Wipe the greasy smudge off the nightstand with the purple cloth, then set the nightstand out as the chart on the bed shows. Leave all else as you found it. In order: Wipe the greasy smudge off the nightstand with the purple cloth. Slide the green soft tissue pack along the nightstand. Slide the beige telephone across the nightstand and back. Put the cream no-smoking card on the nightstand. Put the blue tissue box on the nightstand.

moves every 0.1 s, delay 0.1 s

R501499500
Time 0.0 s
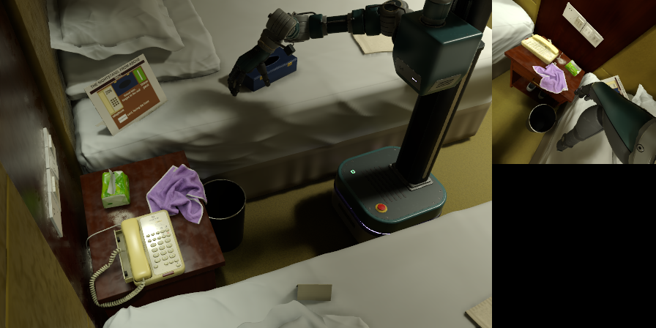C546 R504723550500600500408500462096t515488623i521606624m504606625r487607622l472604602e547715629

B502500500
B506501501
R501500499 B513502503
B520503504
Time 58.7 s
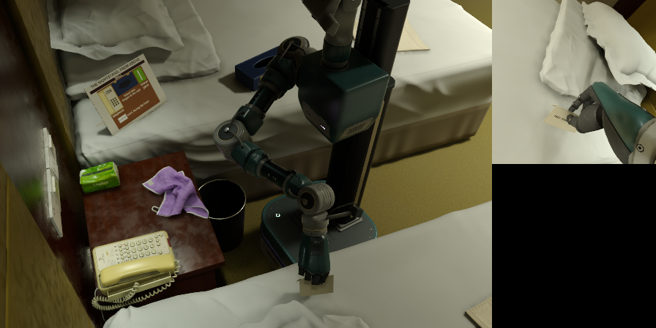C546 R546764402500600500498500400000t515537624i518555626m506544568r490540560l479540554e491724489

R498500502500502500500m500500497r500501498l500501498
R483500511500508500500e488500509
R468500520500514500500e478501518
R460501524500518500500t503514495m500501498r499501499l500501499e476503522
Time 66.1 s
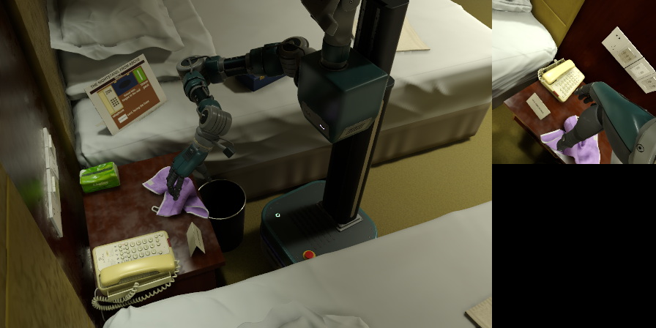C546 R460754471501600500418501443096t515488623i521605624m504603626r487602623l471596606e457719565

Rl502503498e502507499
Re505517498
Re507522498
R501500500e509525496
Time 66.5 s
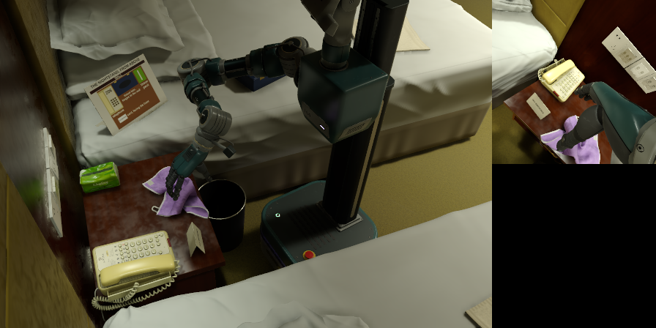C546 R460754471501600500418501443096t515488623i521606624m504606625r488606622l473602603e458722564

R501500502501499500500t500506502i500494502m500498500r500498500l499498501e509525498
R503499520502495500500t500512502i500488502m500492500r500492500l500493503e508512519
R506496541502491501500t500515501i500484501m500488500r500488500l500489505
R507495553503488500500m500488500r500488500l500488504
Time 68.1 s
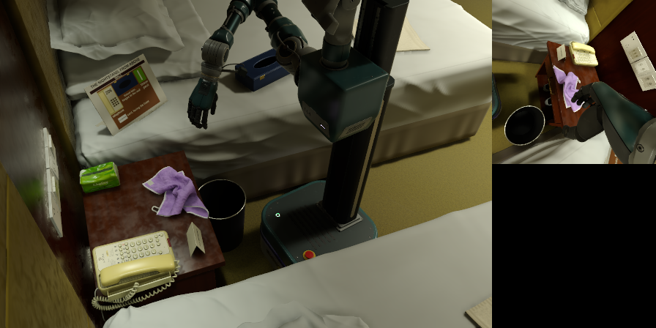C546 R469748545498599514463512408054t515513625i521582625m504583625r488583622l473584609e512679633

R512498552504487500500
R515499552504487500500
R516500552504487499500e545502502
R518501551504486499500e542507501
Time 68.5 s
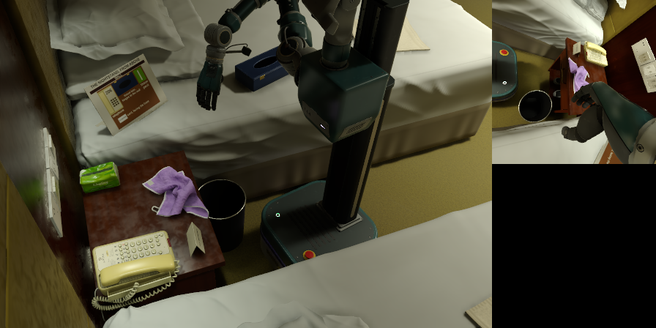C546 R474747568495598518480517403056t515512625i521582625m504583625r488583622l473584609e536669634

R519502551503486499500
R521503550504487499500
R522504549504487499500
R523504548504487499500
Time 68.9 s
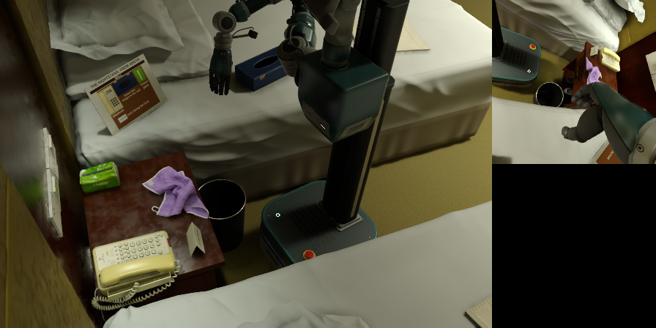C546 R482748591492598521499521402056t515511625i521582625m504582625r488583622l473584609e554671633

R524505548505487499500
R525505548505486499500
R525505546504487499500
R517504532503491499500
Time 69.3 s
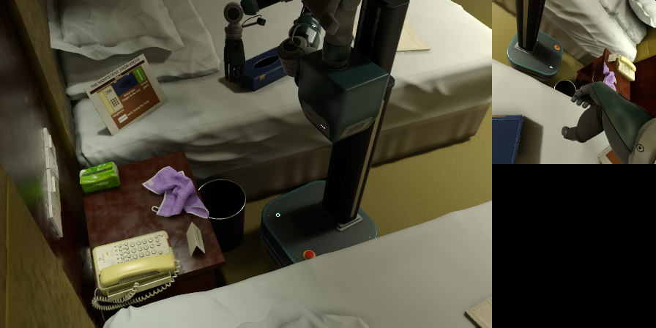C546 R493750612488596523518525405056t515511625i521582625m504582625r488583622l473584609e567672630

R508502515503495499500
R502501507e497495500
R503500504501498499500e494486498
R504500501498496499500e481459491
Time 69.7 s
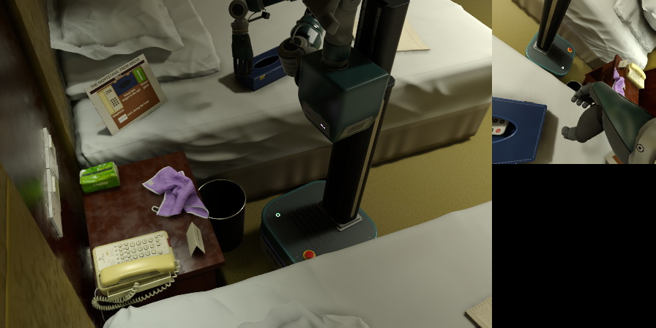C546 R498752622487596525527528408056t515511625i521582625m504582625r488583622l473584609e570672629

R503500500498496499500e464434481
R501500505501499500500e450429473
R500501510504500501500e452446474
R502501511e470472485
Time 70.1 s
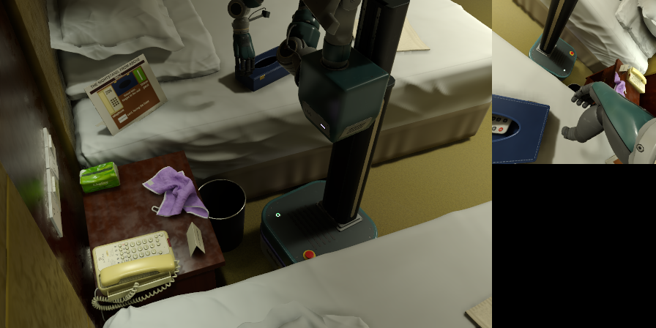C546 R499752623487596523530526408056t515511625i521582625m504582625r488583622l473584609e557648621

R504500508501498500500e487491495
R504500506501498500500e494497498
R504500505501498500500e496499499
R504500505e498500501
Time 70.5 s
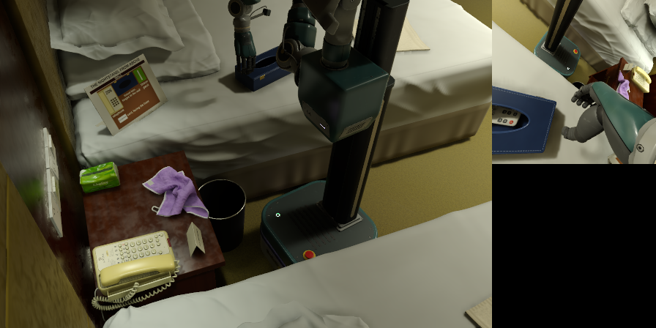C546 R500752627486596526531529410056t515511625i521582625m504582625r488583622l473584609e548640617

R504500505500498500500e499501502
R504501506500498500500
R511503519502495500500
R520504536503490499500
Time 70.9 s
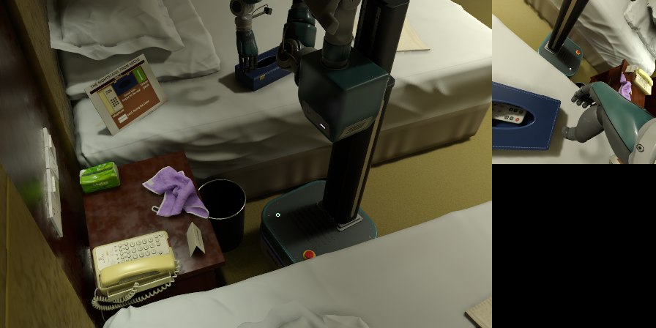C546 R502753630485596525534529411056t515511625i521582625m504582625r488583622l473584609e549640617

R525504546503488499500
R526505548503488499500
R526506547504487499500
R525505545504487499500
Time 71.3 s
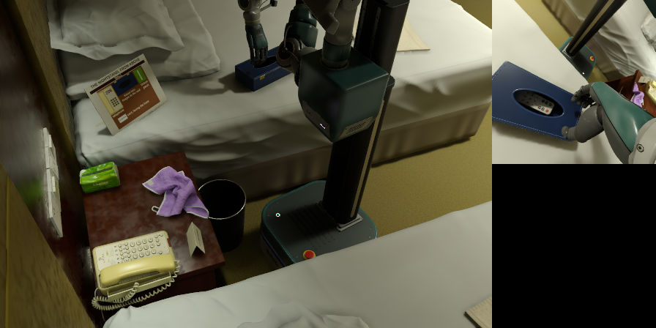C546 R512755648481595526548532418056t515511625i521582625m504582625r488583622l473584609e554645620

R517503531503492499500
R507501512
hold
hold
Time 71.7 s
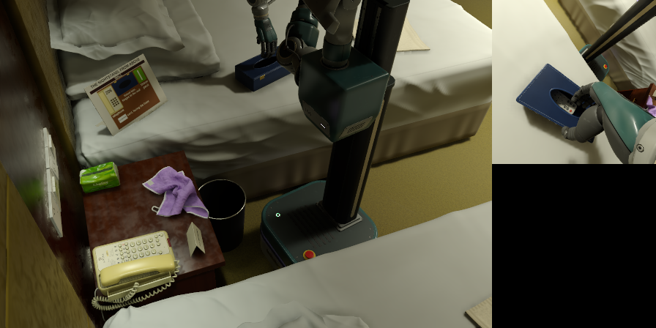C546 R519757662479594527558534426056t515511625i521582625m504582625r488583622l473584609e557650623

R500499498500500500500
R500500499
R498514503
R496530508e486522516
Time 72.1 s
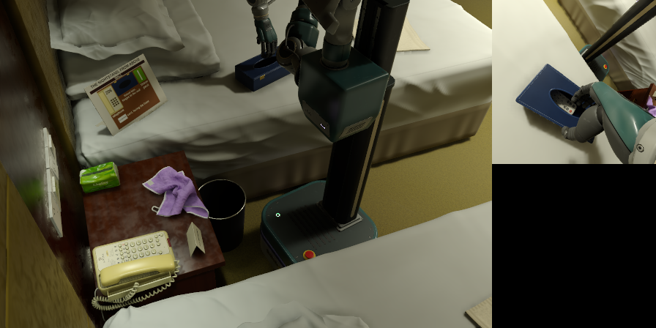C546 R519757662479594527558534426056t515511625i521582625m504582625r488583622l473584609e557650623

R494535509e484524517
R494529507t500501500i500498500m500498500r500498500l500498500e486521514
R496516504t500505500i500495500m500495500r500495500l500494500
R498505502m500495500
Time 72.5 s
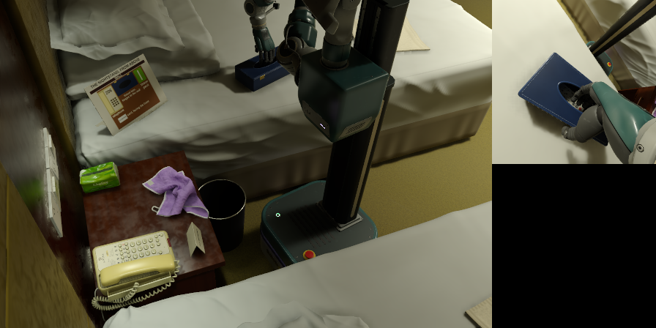C546 R517770666479594527558534426056t515512625i521582625m504582625r488583622l473584609e552658629

R499500501i500495500m500495500r500495500l500494500
Rt500504500i500495500m500495500r500495500l500494500
R499500500t500504500i500495500m500495500r500495500l500494500
R498500500t500504500i500495500m500495500r500495500l500495500
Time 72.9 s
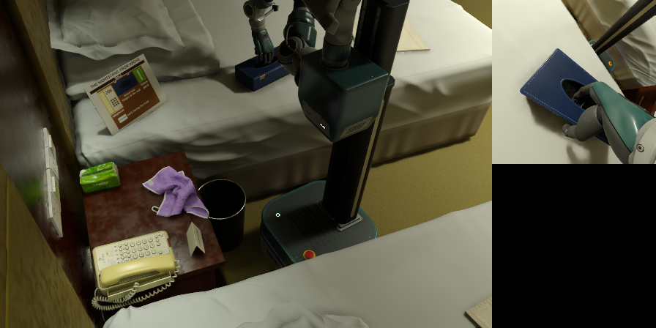C546 R517771667479594527558534426045t515516625i521576625m504576625r488577622l473576609e551660630

R498500500t500504500i500495500m500495500r500495500l500495500
R498500501t500505500i500495500m500495500r500495500l500499500
R499501501t500505500i500495500m500495500r500495500
R499501500t500505500i500495500m500495500r500495500l500501500
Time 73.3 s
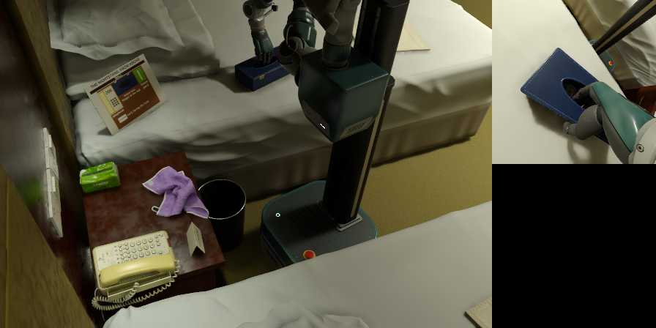C546 R516772667479594527558534426033t515521625i521570625m504570625r488571622l473572609e550660630

R498501500t500505500i500495500m500495500r500495500
R498501501t500505500i500495500m500495500r500495500
R499502501t500506500i500495500m500495500r500495500
R499502500t500505500i500499500m500495500r500495500e502508503
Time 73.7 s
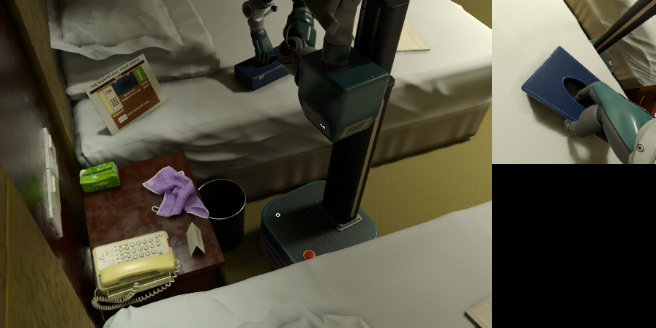C546 R515772668479594527558534426022t515527625i521564626m504564625r488565622l473574609e550661630

R499502500t500500499m500495500r500495500e505510504
R499501500m500495500r500494500e504510504
R499502500m500495500r500494500
R498502501m500495500r500494500
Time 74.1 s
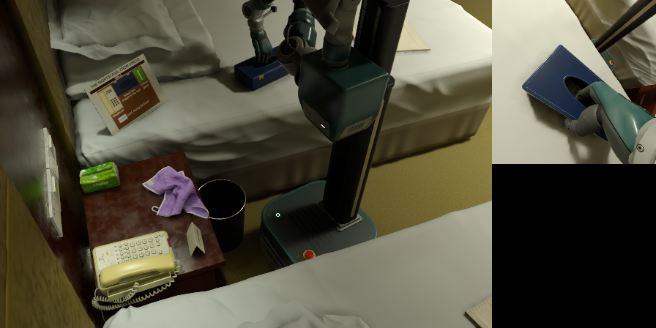C546 R515773668479594527558534426017t515528624i521563626m504558625r488558622l473574609e552664631

Rm500494500r500500499
R499500499t501511498i500493498m500497498r500497499l500499500
Rt502526491i499485495m500495496r500496498
Rt504538483i499479492m501492495l500498500
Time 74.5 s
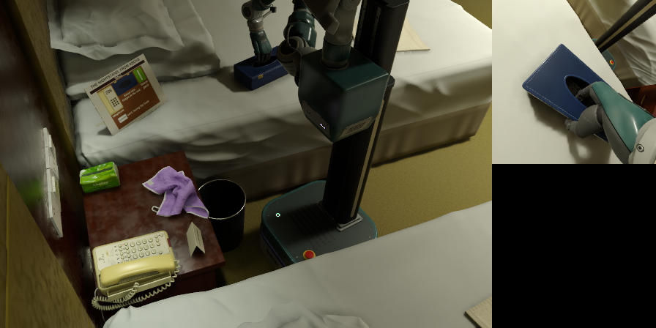C546 R515774669479594527558535426013t515529624i521562625m504551625r488555621l473573609e552665632

Rt504536483m501493496r501495498l500498500
Ri500490496m501488494l500498500
Rm501487494l500498500
R499500498l500498500
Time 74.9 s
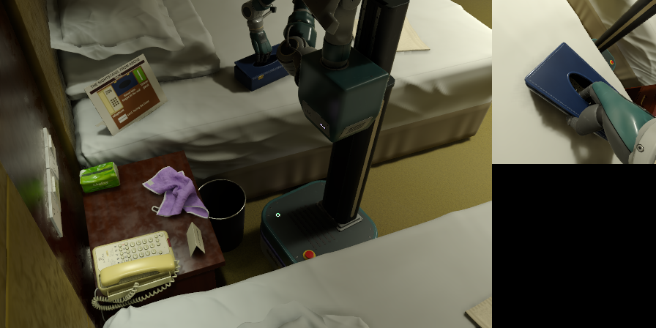C546 R515774669479594527558535426001t516536623i520552622m504552624r488551620l472571609e552665632

Rm503486493l500498500
R499501498
Rm504486492l500498500
hold
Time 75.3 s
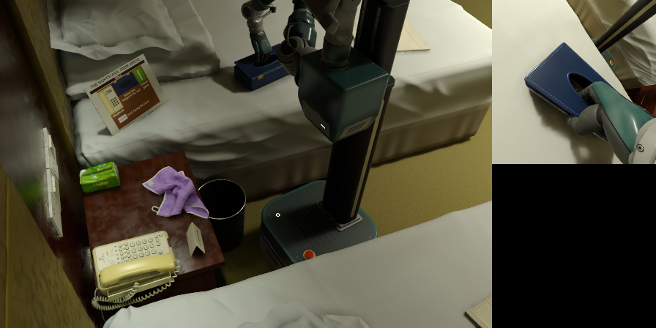C546 R515774669479594527559534427001t517536623i521552622m502552624r488550620l472569609e551665632

R500497499
R500487499i499492497l500498500
R501477500t502532483m503485491
R502472499
R501474499i500491496l500498500
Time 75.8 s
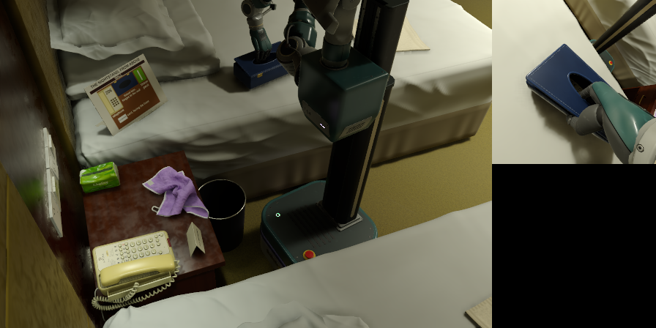C546 R515770669478594527558535426001t517536623i520552623m503551624r488550620l472567609e553662630

R500485499
hold
hold
Ri499492498l501498500
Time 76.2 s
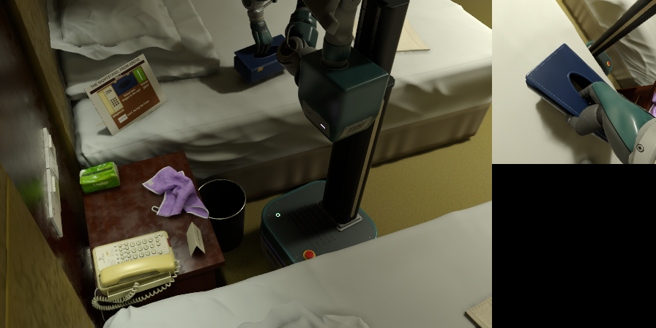C546 R515763669478594527558535426001t517536623i521552622m505551624r488550620l472566609e555659628

hold
R500498499499500499500e506511504
Re514518505
R501499499e516521505
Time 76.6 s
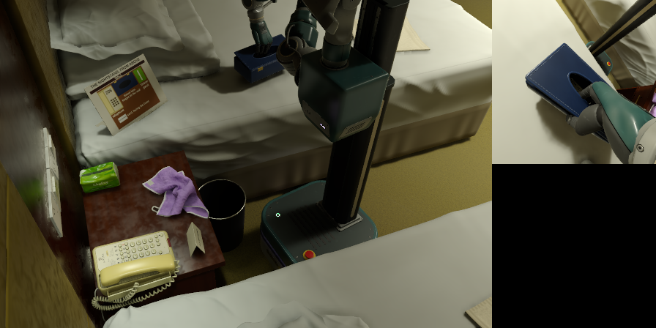C546 R515763669479594527558535426001t517536623i521552623m505551624r488550620l473566609e557660629

Re516521504
R496498488499502500500
R488497468499507500500
R480496451499510500500t500532484m500485491
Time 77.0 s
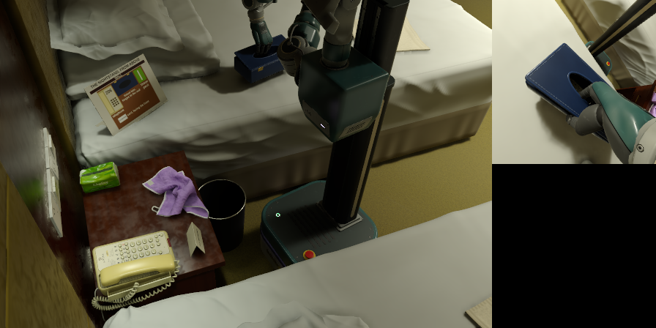C546 R515763667479594527557534426001t517536623i521552623m505551624r488550620l473566609e564667630

R479496446499510499500e493487497
R480496447499510499500e490488498
R480497447498511500500e489489498
R479497447498511500500e488493500
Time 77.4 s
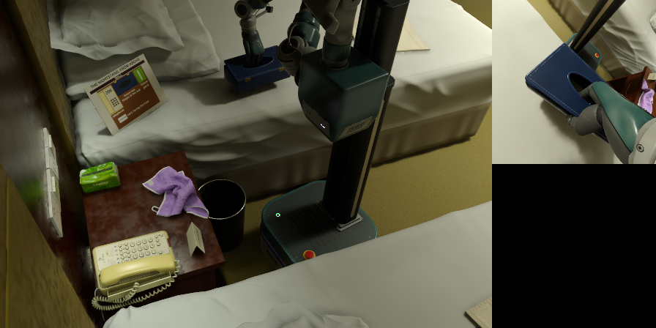C546 R506762646483594530546534418001t517536623i521552623m505551624r488550620l473565609e562661628

R479496447499511500500e485494501
R479496447499511500500i499493497m500485490
R480497447498510500500
R480497447498510500500e480503505
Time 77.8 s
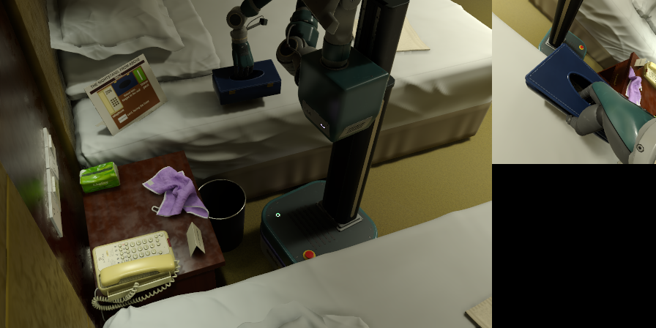C546 R497761624488594532531534411001t517536623i521552623m505551624r488550620l473565609e555657628

R479497447498511500500e477504505
R479496447498511501500e472502503
R479496447499511501500e467502502
R479497447499511500500
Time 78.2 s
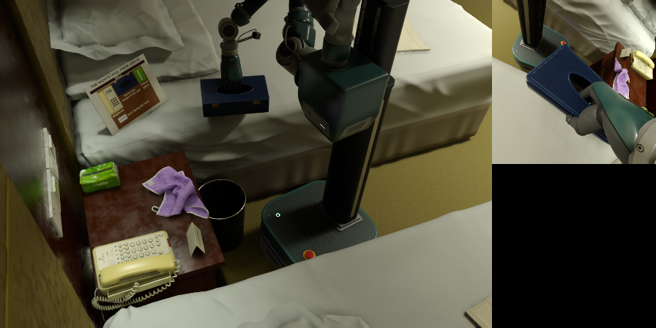C546 R488760601493594532517533407001t517536623i520552623m505551624r488550620l473565609e545657629

R479497447498511500500
R478497447498511501500
R477498448498511501500i500494498m500484489
R476499449498511500500
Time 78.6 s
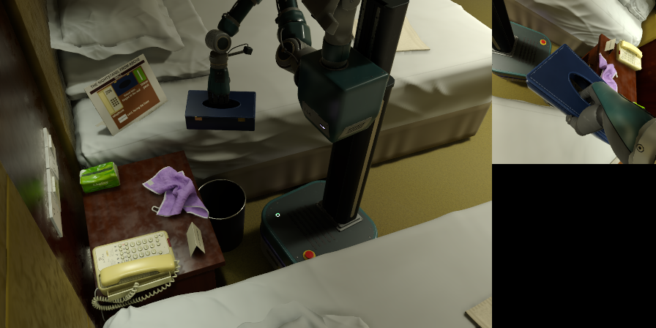C546 R479759578498594533501533406001t517536623i520552623m505551624r488550620l473565609e527659629

R474499450498511500500
R472500451499512501500
R471500452499514501500
R470500453498516501500
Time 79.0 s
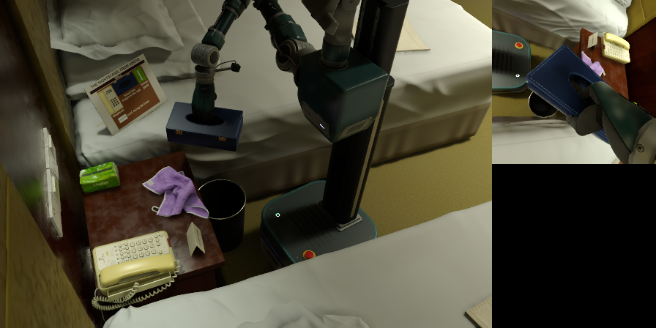C546 R468760557504595532486532406001t516536623i520553623m505550624r488550620l473565609e505673629

R469501454498517501500
R467502455498518501500
R466503455498517501500e466572458
R465503456498517501500t500532483i500495498l499498499
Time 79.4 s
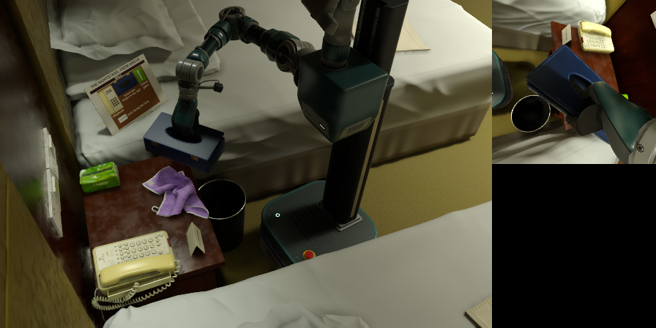C546 R454761538512595529463531413001t516536623i520553623m505550623r488550620l473565609e488711620

R465503457499517501500
R464504459499516501500
R463504459499516502500
R463504459499516502500
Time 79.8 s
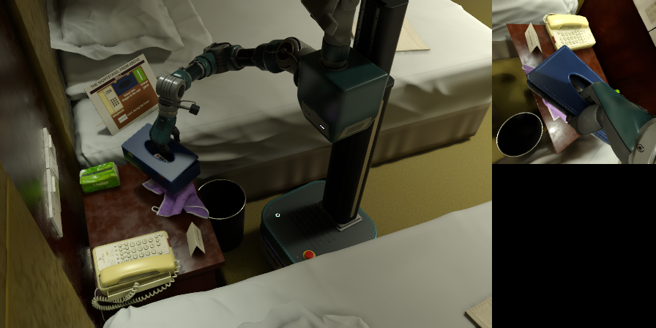C546 R438763519519595524442531425001t516536623i521553623m504550623r488550620l472564608e475730599

R464504459499516502500
R464504459498516502500
R463503460498516502500
R463503460499517502500t499532484i500495499m501483488l500499500
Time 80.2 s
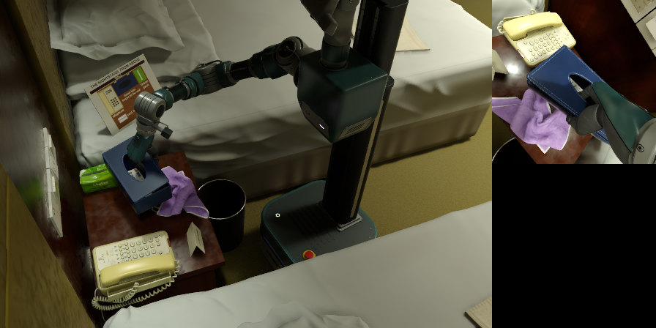C546 R422766501524595518425530441001t516536623i521553623m504550623r488550620l472564608e467735577

R463503459499517502500
R471503467499513502500
R485500484i500493498
hold
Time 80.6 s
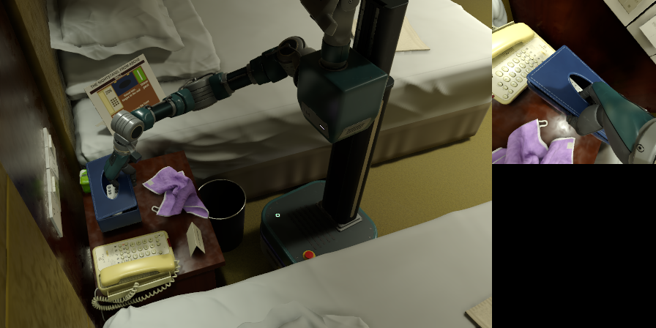C546 R407769484528595511413530460002t516536623i521554624m504550623r488550620l473564608e462733555

R499496501
R500497500500500502500
R500498499500500502500
hold
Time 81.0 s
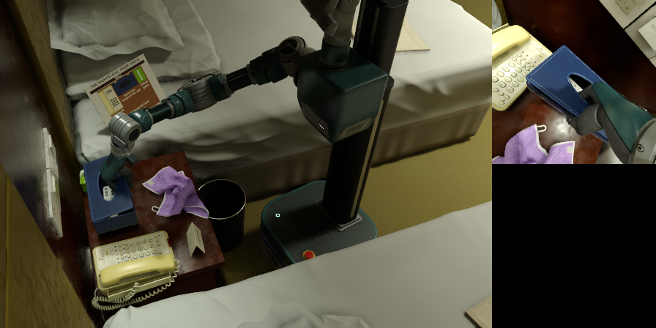C546 R406769483527596511412529462002t516535623i522554624m504550623r488550620l473564608e462733554

R495504498
R484518493498500501500
R480527491
R487527494
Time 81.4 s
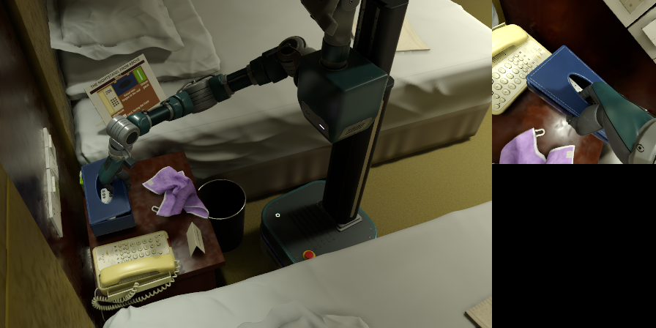C546 R403772482527596510412528461002t516535623i522554623m504550623r488550620l473564608e462733551

R496523498
R500522500
R500519500
R501514500
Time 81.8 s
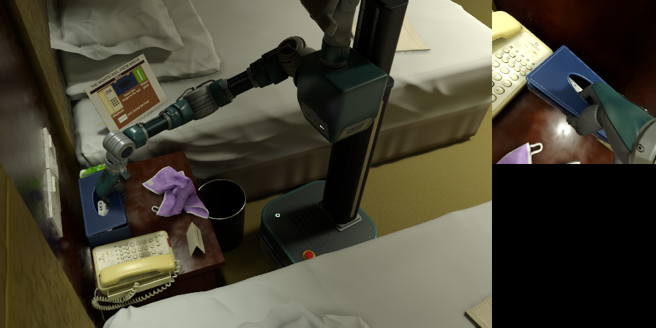C546 R399784480527596510412528461002t516535623i522554623m504550623r488550620l473564608e463735547

R501509500
R501507500
R501505499
R501503500
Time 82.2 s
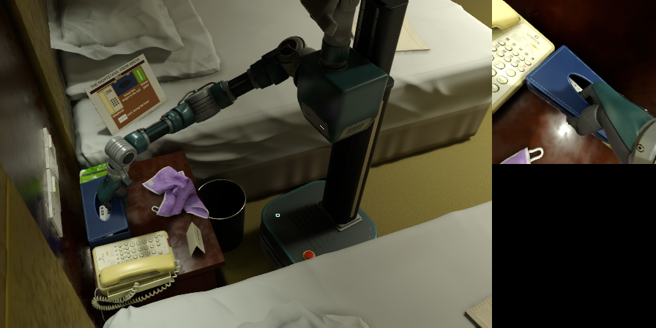C546 R399790480526596510412528461001t515535623i522554623m504550623r488550620l473564608e465737547

hold
hold
R501502500500501500500t500519492i499497499m501490494
R501500500t500502500i500499500m500499500l500499500
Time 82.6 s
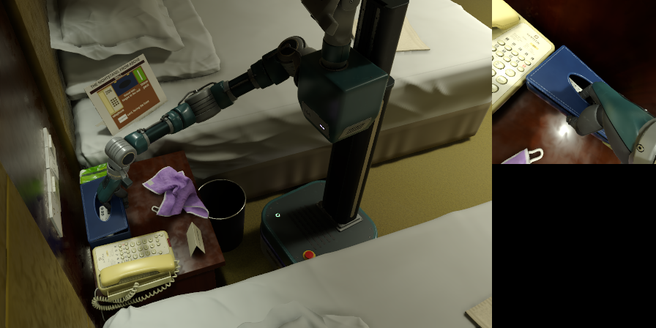C546 R399790480527596509412528461001t515535623i521554623m504550623r488550620l473564608e465737546

R500499500t500499500i500501500m500501500r500501500l500501500
R500498500t500499500i501502500m501502500r500502500l500502500
R500497499t500500499i500503500m500503500r500503500l500503500
Rt500499499i500503500m500504500r500504500l500503500
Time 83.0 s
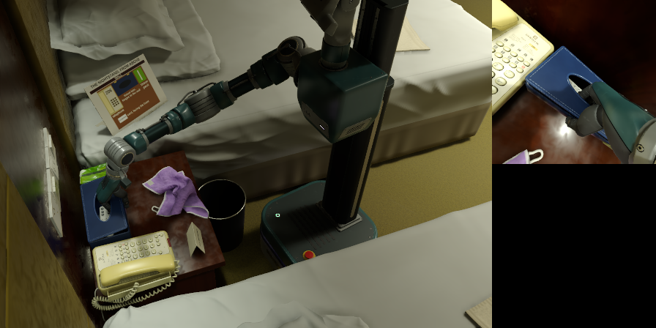C546 R398790480527596509412528462006t515532624i522555624m504551623r488551620l473566608e464737546

R499497500t500494500i500510501m500513502r500509501l500508500
R499497500t500487500i500519501m501514501r500514501l500511500
R499498499t500481501i500523501m500518502r500518502l500517501
R500499499t500483501i499519501m500519502r499520502l500514501
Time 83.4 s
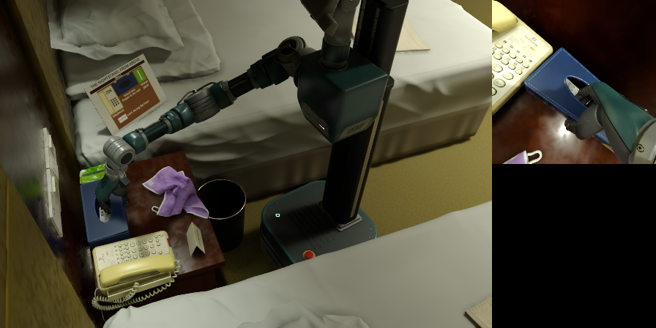C546 R398789480526596509412528461028t515523624i522569625m504563624r488562620l473575609e464736545

R500498500t500491500i499509500m500516501l500508500
R500498500t500497500r499511500l500502500
R499498499l500499500
hold
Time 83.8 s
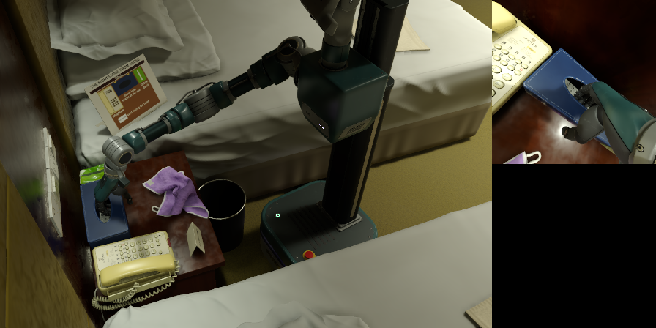C546 R397788479527596509412528462056t515511624i521582625m504581625r487580622l473586609e464736545

R500498499m500501500r500502500
R499498500
R499498499
R499497499
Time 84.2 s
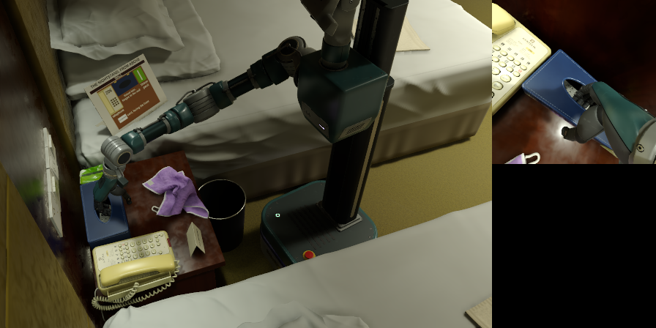C546 R396788479527596509412528462056t515511624i521582625m504582625r487583622l473585610e464735544

R498489498
R496481498
R496477498
R496479498
